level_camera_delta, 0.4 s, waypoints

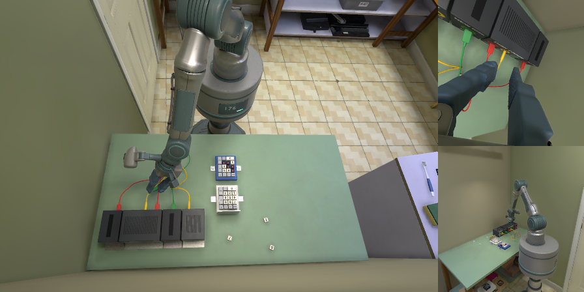R -197 865 227, -46 81 -36, -84 -53 -13, 26. Base. Camera 1039, 6 90 43, 100 -6 0

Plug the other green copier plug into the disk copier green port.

R505528525475543493500 B500500500
